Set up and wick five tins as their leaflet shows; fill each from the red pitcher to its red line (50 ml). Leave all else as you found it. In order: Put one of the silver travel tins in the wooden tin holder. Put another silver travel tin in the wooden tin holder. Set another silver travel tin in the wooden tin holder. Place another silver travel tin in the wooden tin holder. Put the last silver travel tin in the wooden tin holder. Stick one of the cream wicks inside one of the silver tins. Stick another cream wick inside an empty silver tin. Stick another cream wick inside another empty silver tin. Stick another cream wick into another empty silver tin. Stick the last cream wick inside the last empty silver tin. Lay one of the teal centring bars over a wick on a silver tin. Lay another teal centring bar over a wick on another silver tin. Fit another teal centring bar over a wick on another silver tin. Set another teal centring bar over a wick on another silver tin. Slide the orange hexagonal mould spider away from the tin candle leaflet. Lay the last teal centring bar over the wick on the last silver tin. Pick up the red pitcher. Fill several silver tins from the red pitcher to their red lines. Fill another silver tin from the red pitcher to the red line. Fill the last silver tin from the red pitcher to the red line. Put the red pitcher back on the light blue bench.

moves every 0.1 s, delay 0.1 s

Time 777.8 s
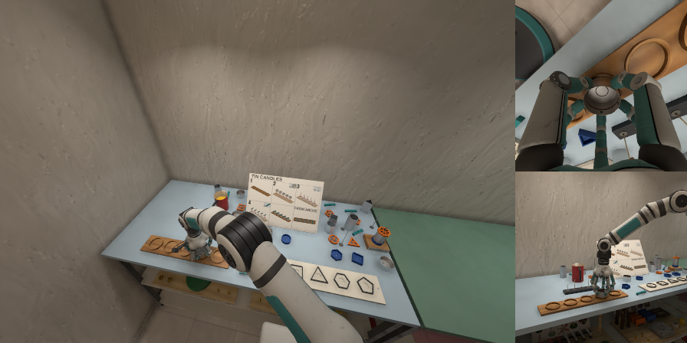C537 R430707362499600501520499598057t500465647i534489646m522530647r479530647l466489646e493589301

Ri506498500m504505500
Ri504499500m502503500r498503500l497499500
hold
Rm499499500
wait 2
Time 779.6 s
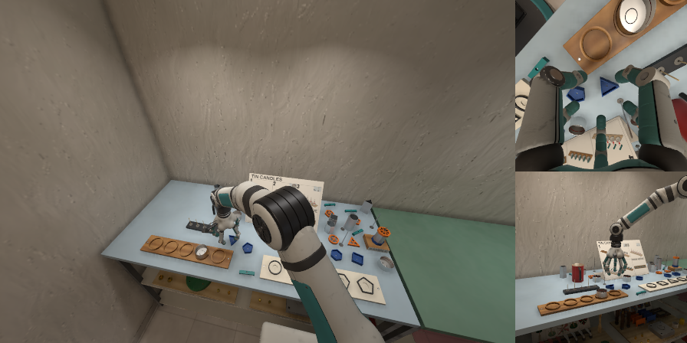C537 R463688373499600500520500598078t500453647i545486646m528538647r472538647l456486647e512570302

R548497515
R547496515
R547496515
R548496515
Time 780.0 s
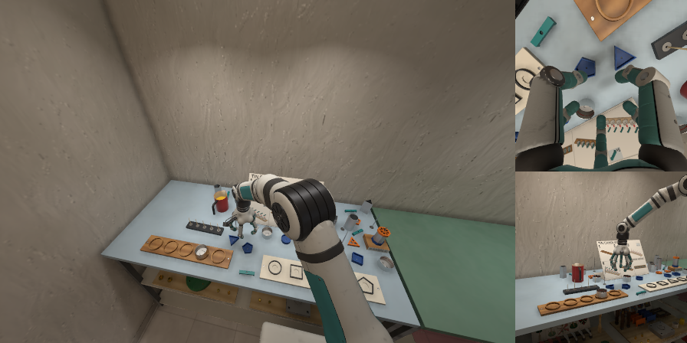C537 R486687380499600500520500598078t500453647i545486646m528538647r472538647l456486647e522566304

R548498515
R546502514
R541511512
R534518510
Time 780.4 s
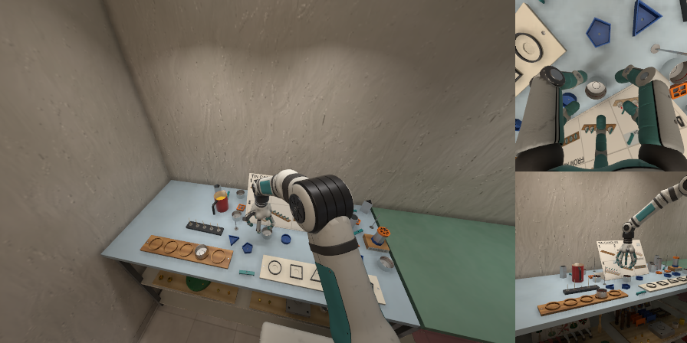C537 R506688387499600500520500598078t500453647i545486646m528538647r472538647l456486647e531565307

R521522506
R509522502
R502516499
R500508498
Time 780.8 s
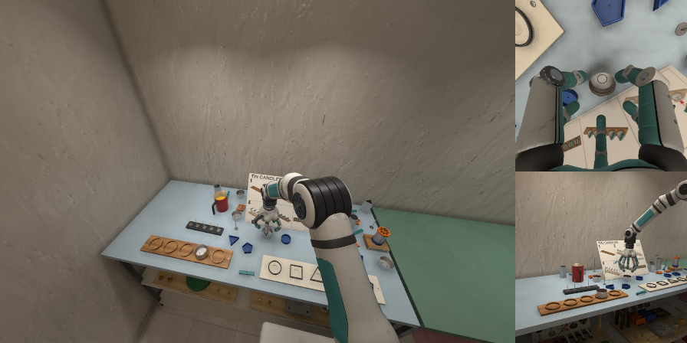C537 R514697390500600500520500598078t500453647i545486646m528538647r472538647l456486647e534570312

R500503498
R501500499
hold
hold
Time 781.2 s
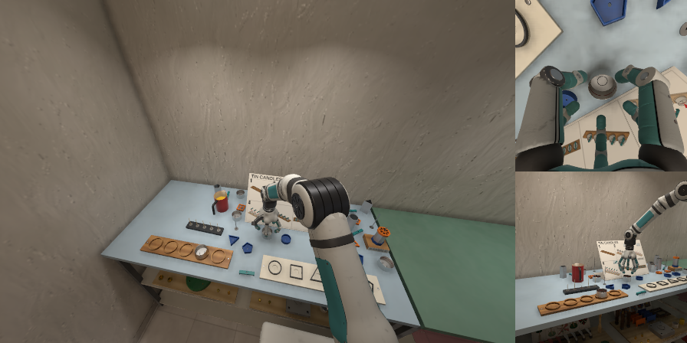C537 R514699390500600500520500598078t500453647i545486646m528538647r472538647l456486647e534571313

hold
R501503499
R500509500
R500515500
R500518500
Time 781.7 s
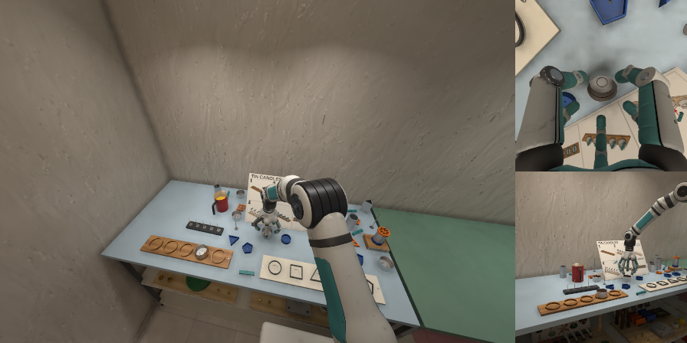C537 R514702390500600500520500598078t500453647i545486646m528538647r472538647l456486647e533573314

R501517499
R501513499
R501509499
R500505499
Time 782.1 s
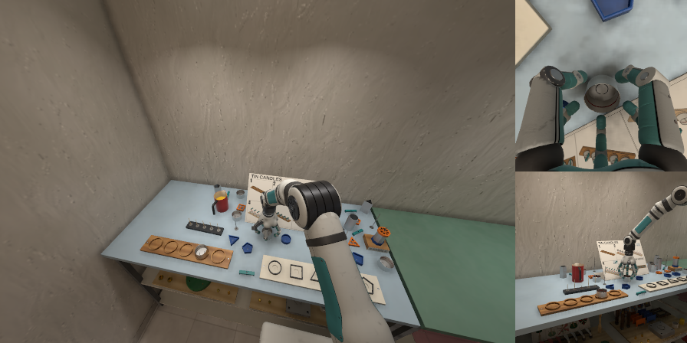C537 R514709390500600500520500598078t500453647i545486646m528538647r472538647l456486647e533577317

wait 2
R501499499
hold
Rt500502500i499500500m498498500r501498500l502501500
Rt500505500i495502500m496495500r503495500l505502500
Rt500509500i492503500m495493500r505493500l508503500
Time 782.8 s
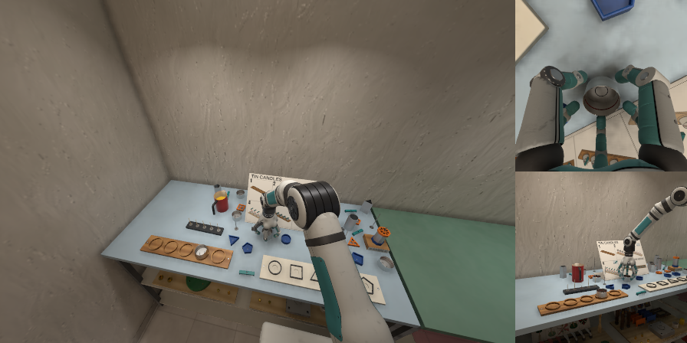C537 R513710390500600500520500598078t500454647i544486646m527538647r472538647l456486647e532578318

Rt500510500i490503500m494492500r507491500l510503500
Rt500505500i490503500m497495500r504495500l510503500
Rt500505500i495501500m497495500r504495500l505501500
Rt500502500m499498500r501499500l501500500
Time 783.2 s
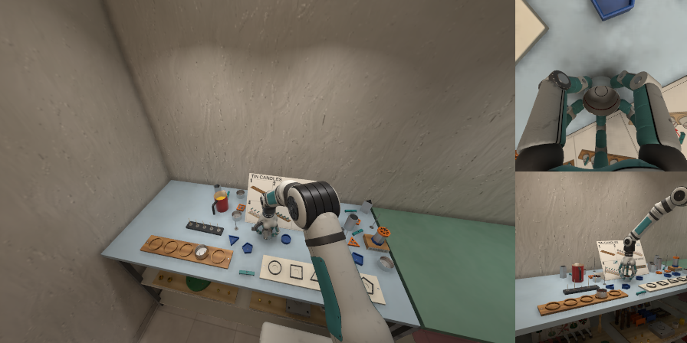C537 R513710390500600500520500598057t500464647i534489647m521529647r478530647l467489647e532578318

Rt500504499i495502498m496495498r505494498l505502498
Rt500508497i489504495m492490495r508489495l512504495
Rt500511496i485505494m490487494r510486493l515505494
R501497499m491488494
R501489499500502500500t500510496
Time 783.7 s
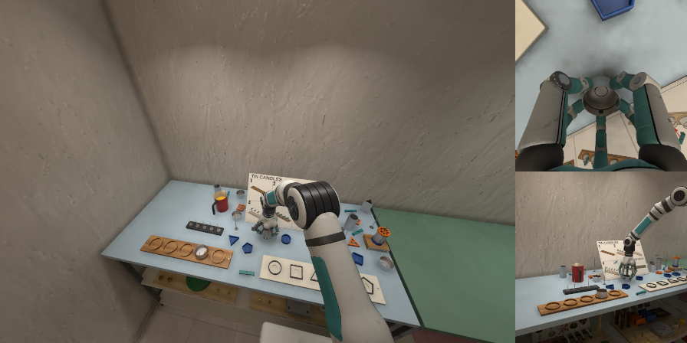C537 R513710390500600500520500598053t500466646i533489646m520527646r480528647l468489646e532578317

R501478499500504500500
R499465499500508500500
R497456498500512500500
R490453496500514500500
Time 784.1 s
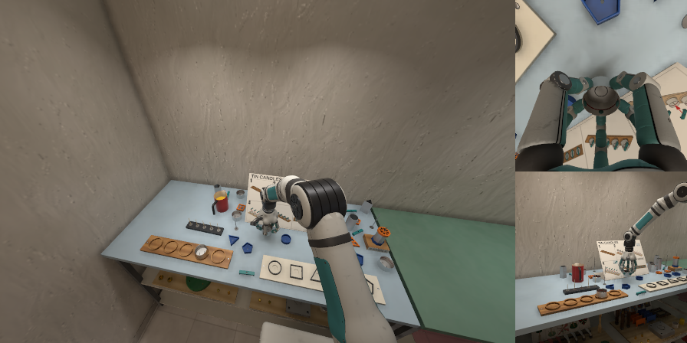C537 R513699390500600500529500596052t500466646i533489646m520527646r480528646l468489646e533573314

R481455494500515500500
R468466491500515500500
R457480489499515500500
R452494488499515500500
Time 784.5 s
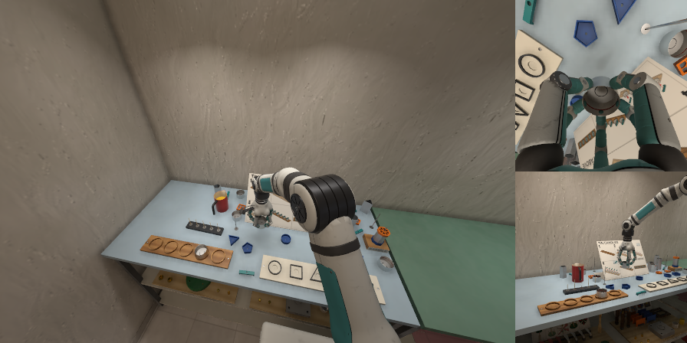C537 R502683387500600500550500587052t500466646i533489646m520527646r480528646l468489646e531565307

R451503488500515500500
R452506487500516500500
R451506487500516501500
R451507487500515501500
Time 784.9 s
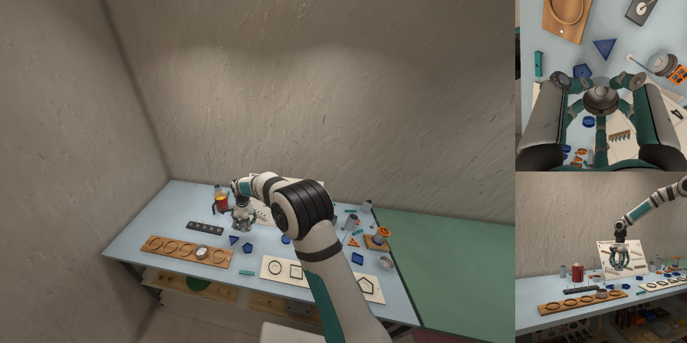C537 R480684383501600500569500573052t500466646i533489646m520527646r480528646l468489646e522567305

R451506487501515500500
R451506487501515500500
R451507487500515501500
R452507488500516501500
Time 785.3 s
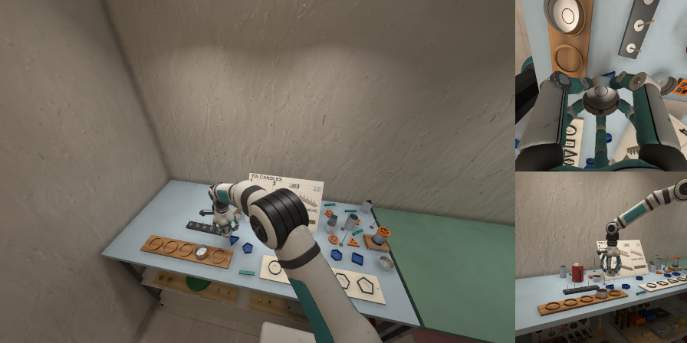C537 R458687378501600500584499555052t500466646i533489646m520527646r480528646l468489646e511573305

R452506488500516501500
R451506487500515501500
R451507487500515501500
R451507487501515500500
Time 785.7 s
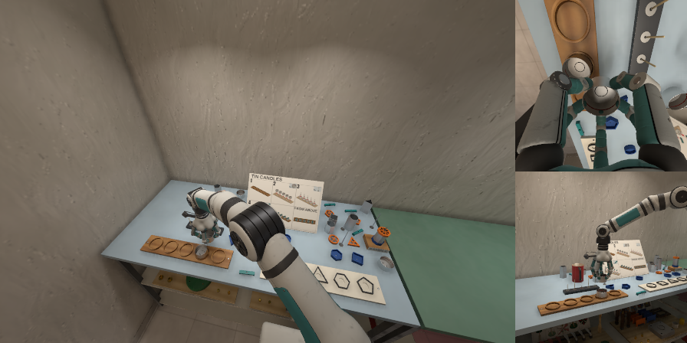C537 R436691373500600499594500534052t500466646i533489646m520527646r480528646l468489646e500583304

R452507487501515500500i486503495m492488495
R455509488500514501500
R461512490500513501500
R472515492500511501500
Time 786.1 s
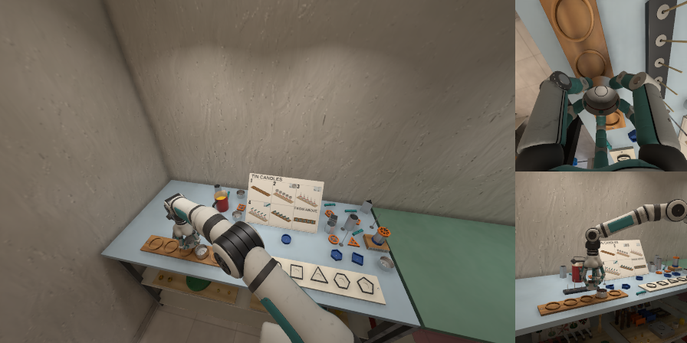C537 R416695368501600500599500512052t500466646i533489646m520527646r480528646l468489646e489599303

R483516494500508501500
R493512497501505501500
R498507498
R500502498
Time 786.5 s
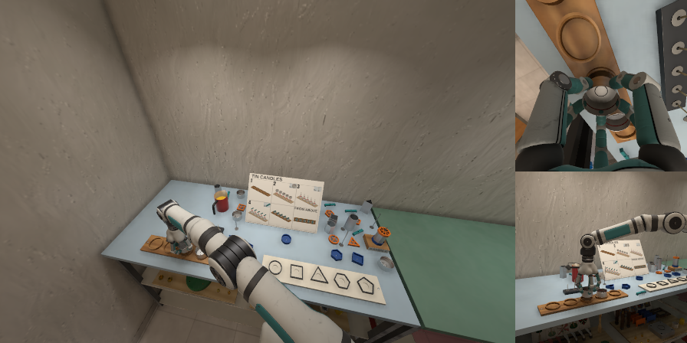C537 R409702366500600500600500501052t500466646i533489646m520527646r480528646l468489646e485613302

R501500498500500500500
hold
hold
hold
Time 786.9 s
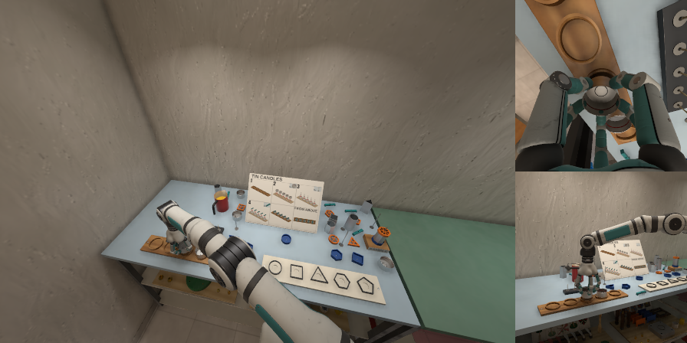C537 R408702366500600500600500501052t500466646i533489646m520527646r480528646l468489646e484614302

hold
hold
R503498498
hold
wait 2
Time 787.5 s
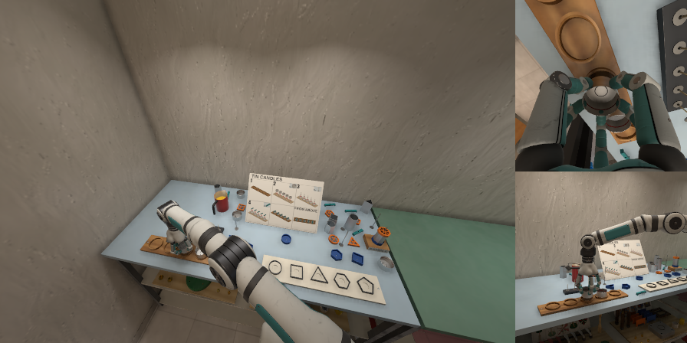C537 R409702366500600500600500501052t500466646i533489646m520527646r480528646l468489646e485613302

R502502498
R502506497
R502508498
R502508498t500511496i486504495m491489495r508487495
R502507498
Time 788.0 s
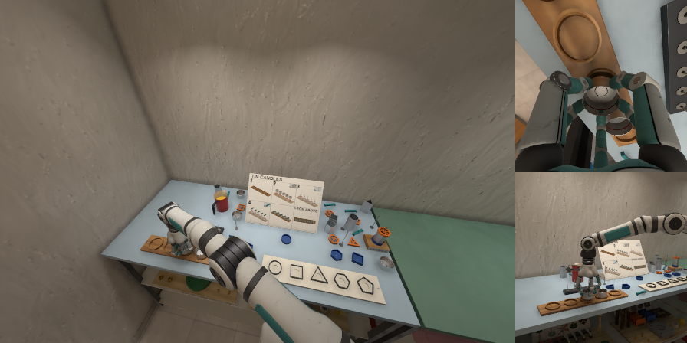C537 R409705366500600500600500501052t500466646i533489646m520527646r480528646l468489646e484615302

R502505498
hold
hold
hold
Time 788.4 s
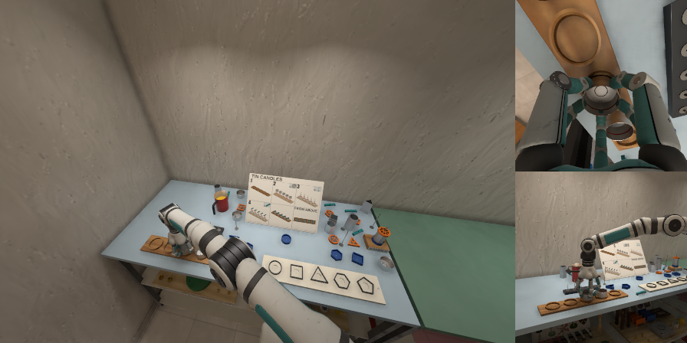C537 R409707366500600500600500501052t500466646i533489646m520527646r480527646l469489646e484616302

Rt500506498i493502498m495495498r504494498l507502498
Rt500501500i499500500m500499500r500499500l501500500
Rt500499500i501500500m500501500r500501500l499500500
Rm500501500r499501500
R502501497t500500499r499501500l499500500
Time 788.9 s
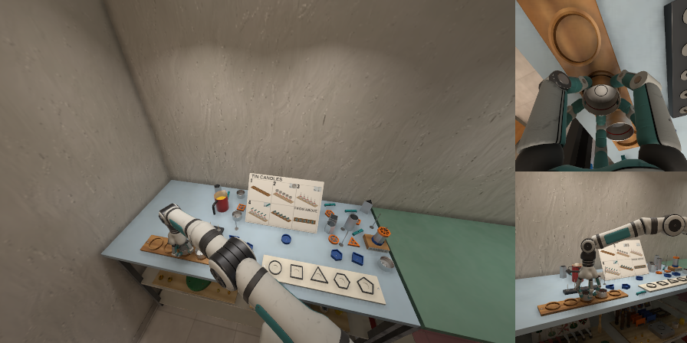C537 R409707366500600500600500501055t500463647i536488647m522528647r480528646l468488646e484616302

Rt500500499i500500499m500501500r499501500l498500500
Rt500496499i503499499m503504499r497504500l495499500
Rt500494500i505499499m504507499r496505500l494499500
Rm503505500
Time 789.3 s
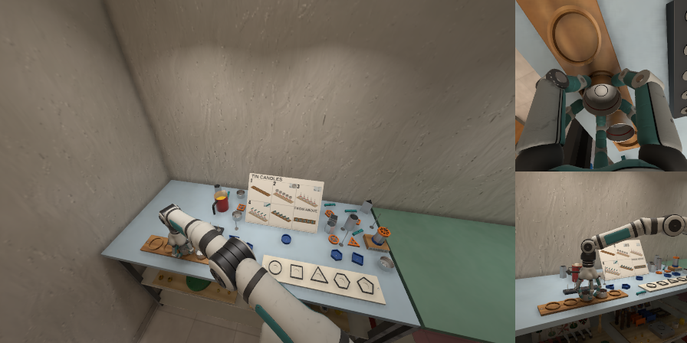C537 R409708366500600500600500501061t500461646i538487646m523530646r478530646l465488646e484616302

Rt500498500i502500500r498503500l497499500
Ri500500501m500501501
Rt500501500
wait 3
R502488499t500499501r500501500l498500501
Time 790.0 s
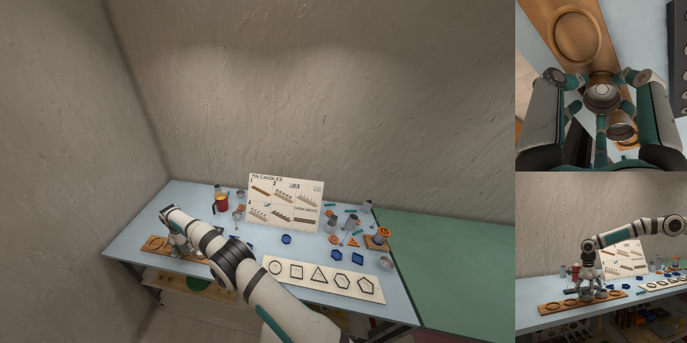C537 R409708366500600500600500501069t500458646i541487647m525534647r475534647l461487646e484616302

R503478498
R514473498t500499500l499500500
R527476497500499500500
R538482496
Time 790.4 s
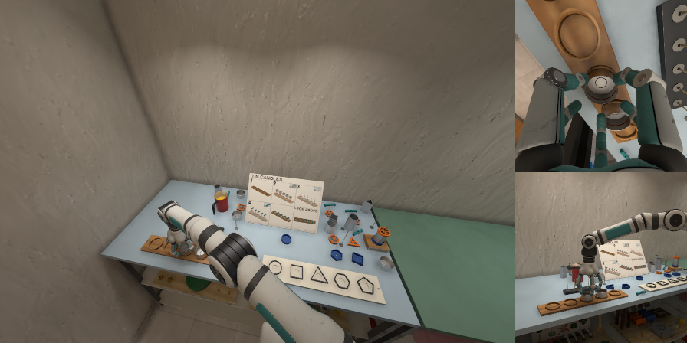C537 R410702366500600500600500501070t500457647i541487647m525534647r475534647l459487647e486607302

R546492495500499499500
R550496495501499498500
R552497495501499499500
R554496494500498499500
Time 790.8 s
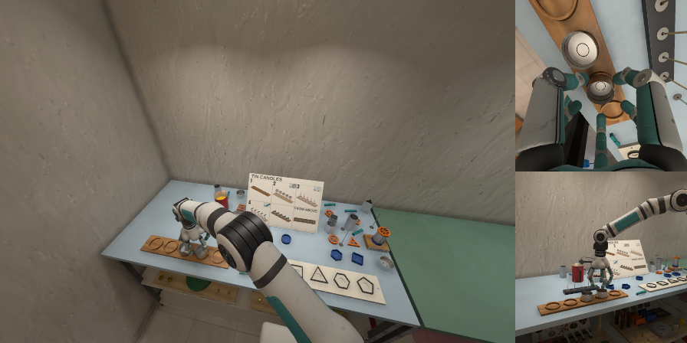C537 R430696365501600501600499502070t500457646i541487647m525534647r475535647l459487646e495586300

R555496495
R554496495500499498500
R553497495501499498500
R553496494501499499500
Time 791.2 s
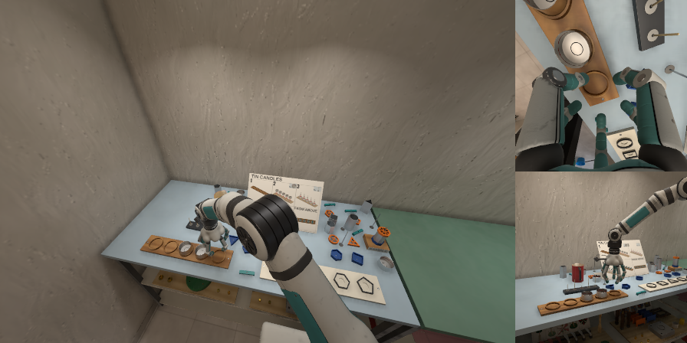C537 R453695363502600501600498505070t500457646i541487647m525534647r475535647l459487646e506571299

R553496495500499499500
R553496495500498498500
R553497495
R553497495501499499500
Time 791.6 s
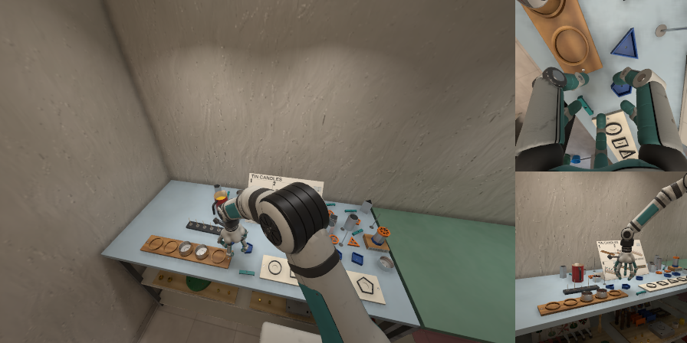C537 R476694361503600502600497507070t500457646i541487647m525534647r475535647l459487646e517562297

R554497495501499499500
R554496495
R553496495500499498500
R553496495501498498500
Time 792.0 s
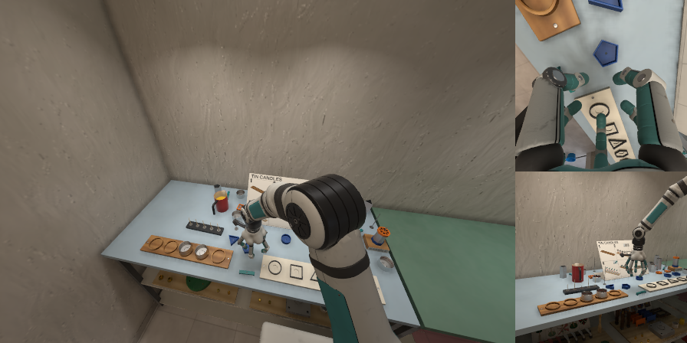C537 R500693359504600503600496508070t500457646i541487647m525534647r475535647l459487646e528555294

R553497495
R553497495501499499500
R553497495
R553496495500499498500
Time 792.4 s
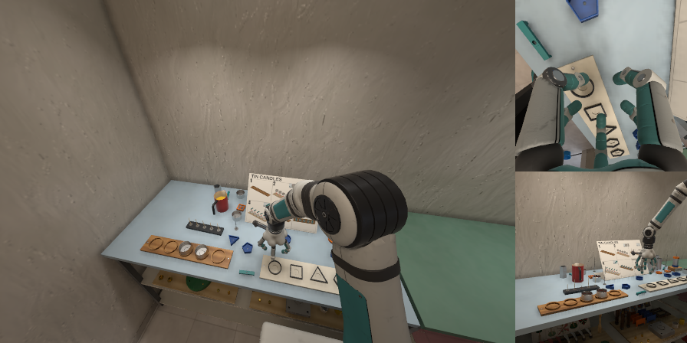C537 R523692357505600505599495510070t500457646i541487647m525534647r475535647l459487646e538551291

R553496495500498498500
R553496496501498499500
R554497495501499499500
R554497495501499499500
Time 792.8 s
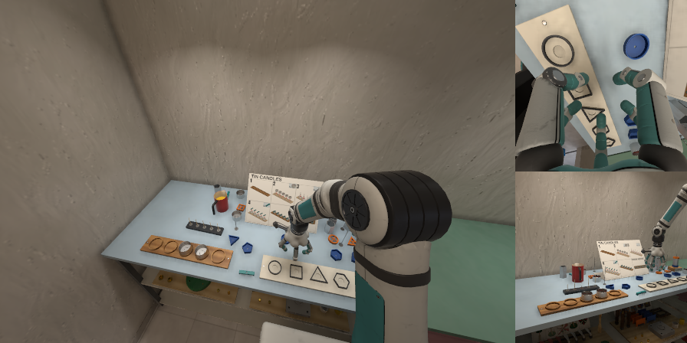C537 R543691356506600505599493513070t500457646i541487647m525534647r475535647l459487646e547548289

R553497495501499498500
R553496495501499498500
R553496495
R553497495500499499500
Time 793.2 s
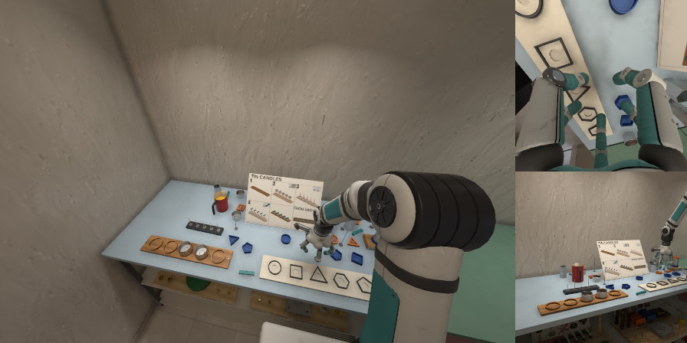C537 R569689353507600507599492514070t500457646i541487647m525534647r475535647l459487646e556547286

R553497495501499499500
R553497495501499498500
R553496495500499498500
R553496495500498499500
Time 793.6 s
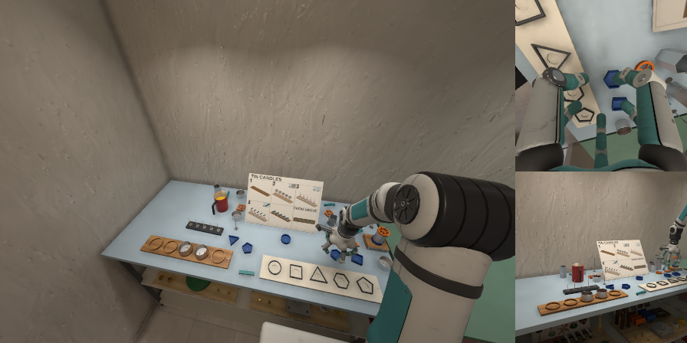C537 R589688352508599508598491516070t500457646i541487647m525534647r475535647l459487646e565548285

R553497495501498499500
R553497495
R553497495501499498500
R553497495
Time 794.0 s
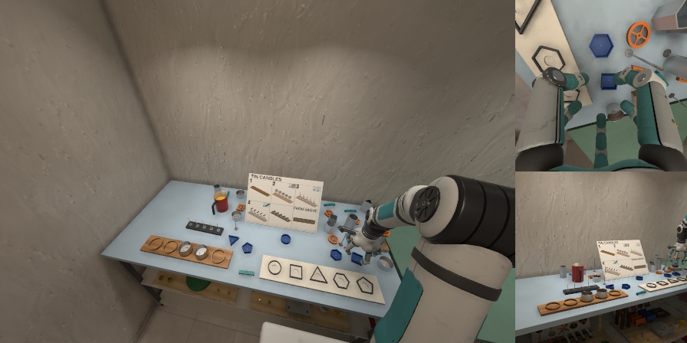C537 R616687350509599509598490518070t500457646i541487647m525534647r475535647l459487646e575550285

R552497495501499499500
R553496496501499499500
R552497495500499498500
R544506496500499498500
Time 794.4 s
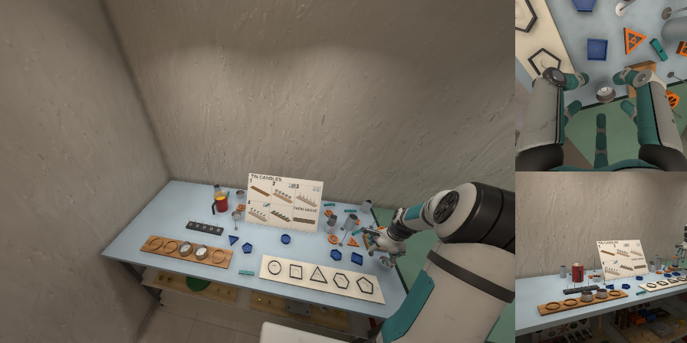C537 R639686348510599510597489520070t500457646i541487647m525534647r475535647l459487646e585554285

R532518497501499499500
R518525498
R506526498
R500519499
